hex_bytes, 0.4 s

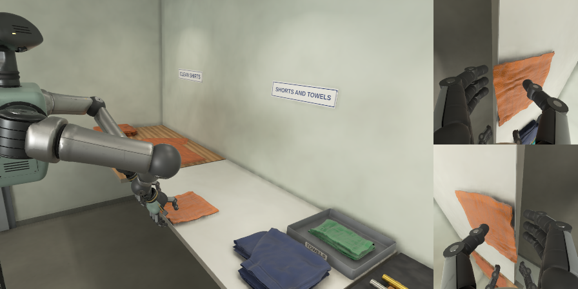R -180 671 1091, 38 80 46, -67 58 -47, 61, tips 0 -40 145, 23 39 147, 0 39 147, -23 39 147. L -283 673 1241, 49 83 28, 69 -56 46, 61, tips 0 40 145, 23 -39 147, 0 -39 147, -23 -39 147. Base. Camera 722, 1 30 95, 100 -5 0

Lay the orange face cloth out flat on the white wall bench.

7EF74580B6D68BD8187128007D080080082D80080083480080082D8008058C281D9D38257F26F58008248008007D78008007D28008007DA800800800800
